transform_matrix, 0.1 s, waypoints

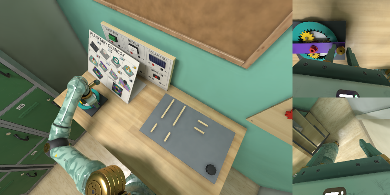R 505 -404 187, 0 0 -100, 0 -100 0, 110. L 122 676 56, 0 -1 -100, 23 -97 1, 34. Camera 275 229 776, 18 41 -89, 89 -46 -4
right matrix: 1.000 0.000 0.001 0.505 0.000 -1.000 -0.001 -0.404 0.001 0.001 -1.000 0.187; gripper: 0.110
left matrix: 0.974 0.228 -0.002 0.122 0.228 -0.974 -0.009 0.676 -0.004 0.008 -1.000 0.056; gripper: 0.034

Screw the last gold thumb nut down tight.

right matrix: 1.000 -0.002 -0.001 0.505 -0.002 -1.000 0.000 -0.403 -0.001 0.000 -1.000 0.187
left matrix: 0.638 0.770 -0.007 0.122 0.770 -0.638 -0.009 0.676 -0.011 0.000 -1.000 0.056
